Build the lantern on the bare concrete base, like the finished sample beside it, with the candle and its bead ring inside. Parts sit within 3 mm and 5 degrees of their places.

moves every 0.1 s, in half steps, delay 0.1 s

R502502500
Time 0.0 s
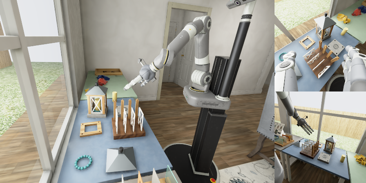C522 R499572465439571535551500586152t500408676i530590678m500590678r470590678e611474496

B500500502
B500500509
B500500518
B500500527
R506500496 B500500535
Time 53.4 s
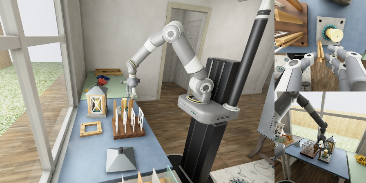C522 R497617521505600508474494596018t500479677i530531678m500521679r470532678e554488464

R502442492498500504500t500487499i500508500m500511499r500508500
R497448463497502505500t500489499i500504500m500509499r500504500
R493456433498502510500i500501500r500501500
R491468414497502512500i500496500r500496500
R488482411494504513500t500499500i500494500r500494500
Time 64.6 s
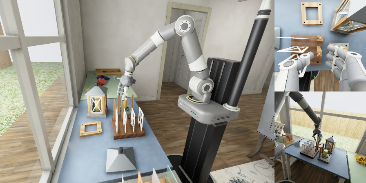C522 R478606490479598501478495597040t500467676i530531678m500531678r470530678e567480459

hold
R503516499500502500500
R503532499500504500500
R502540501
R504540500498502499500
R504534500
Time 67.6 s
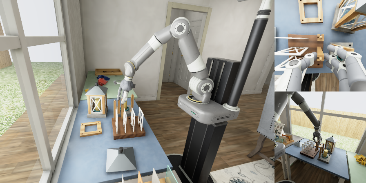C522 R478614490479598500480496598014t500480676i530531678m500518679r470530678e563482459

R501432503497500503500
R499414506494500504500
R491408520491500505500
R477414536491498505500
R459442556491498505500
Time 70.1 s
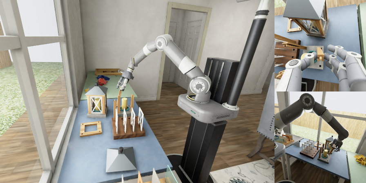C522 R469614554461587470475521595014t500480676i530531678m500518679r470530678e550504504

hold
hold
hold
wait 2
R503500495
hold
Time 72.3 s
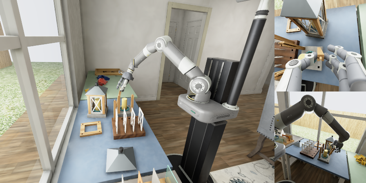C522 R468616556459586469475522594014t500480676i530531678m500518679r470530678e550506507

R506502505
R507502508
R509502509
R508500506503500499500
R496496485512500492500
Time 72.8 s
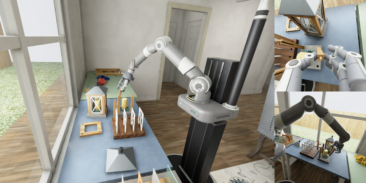C522 R470617558459586469475522594014t500480676i530531678m500518679r470530678e550507508

R481490460525500485500
R471490443530500483500
R470494442533500482500
R472498447530500483500
R473502454526500486500
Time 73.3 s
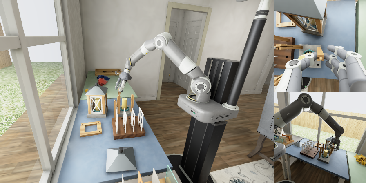C522 R465615549470594488476505597014t500481676i530531678m500518679r470530678e545502491

R482506472516500490500
R493510490
R502512505
R507514510499500502500
R504510502
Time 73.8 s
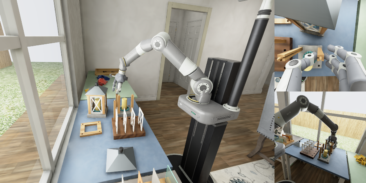C522 R461617542477597500477495597014t500481676i530531678m500518679r470530678e541503482

R502506492
hold
hold
hold
hold
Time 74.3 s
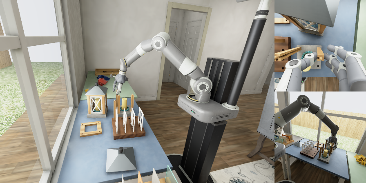C522 R461618543476597499477495597014t500481676i530531678m500518679r470530678e541503481

R503500499t500501500m500499500
R504496502t500501500
R505478504t500499500i500501500m500501500r500501500
R505458504t500498500i500503500m500501500r500503500
R505442503502500501500t500497499i500504500m500502499r500504500
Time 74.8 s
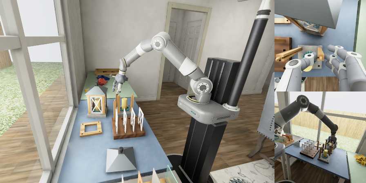C522 R460617542477597500476494597017t500480676i530531678m500520679r470530678e541502482

R505436489504500502500t500496499i500505500m500503499r500505500
R506450450505502503500t500489499i500505500m500510499r500506500
R505466412507502503500t500490500i500502500r500502500
R505478390507500503500i500498500r500499500
R506484386504500502500i500496500r500495500e525474437
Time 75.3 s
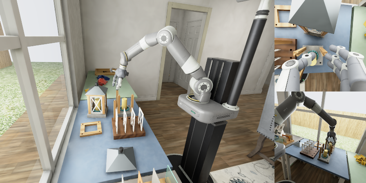C522 R461603534474597504478490597034t500471676i530537678m500528678r470537678e549493472

R506488386500502500500i500494500r500494500
R506488392498502499500
R509492400495500497500
R511498410494500495500
R510512425493500492500
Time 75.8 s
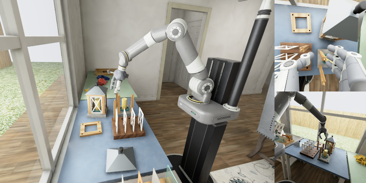C522 R462599502474596504478490597040t500468676i530531678m500531678r470531678e557485457

R507526428494500493500
R503536446
R502534472498500499500
R505520494
R505506504498500499500
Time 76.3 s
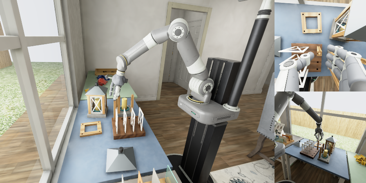C522 R463606486478598501478494597040t500468676i530531678m500531678r470530678e557486451

hold
hold
hold
hold
hold
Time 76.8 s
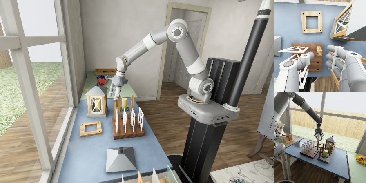C522 R463606487479598500478495598040t500468676i530531678m500531678r470530678e556487451

hold
R503516499
R503532499
R503540499
R501540498
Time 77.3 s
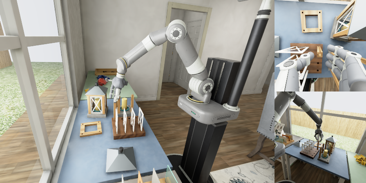C522 R463611487479598500478495598040t500468676i530531678m500531678r470530678e555488451

R503534499
R504526502
R504516502
R503506499
hold
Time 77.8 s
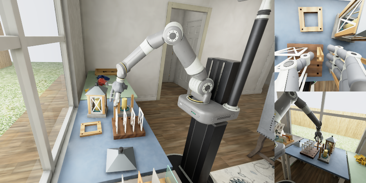C522 R463618487479598500478495598040t500468676i530531678m500531678r470530678e551491452

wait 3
R502500501
hold
hold
R504500502
hold
hold
Rt500514500m500491501
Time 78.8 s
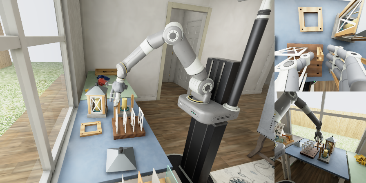C522 R464618487478598500478495598040t500468676i530531678m500531678r470530678e551491452

hold
Rt500512500m500490500
Rm500491499
hold
Rt500502500m500492499
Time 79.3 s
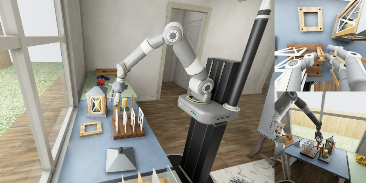C522 R464618487478598500478495598018t500480676i530531678m500521679r470530678e551491452

Rt500503499m500490498
Rt500505499m500488497
Rt500506498m500487495
Rt500508497m500486494
Rt500510497
hold
R503498499
R503484499
R502468501
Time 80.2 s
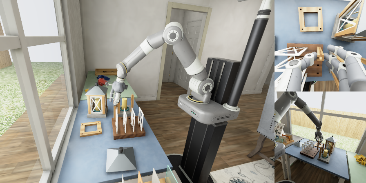C522 R464618487478598500478495598014t500480676i530531678m500518679r470530678e551491452

R502458501
R502452501
R500432500499500497500
R503412499498500495500
R502400501496500494500
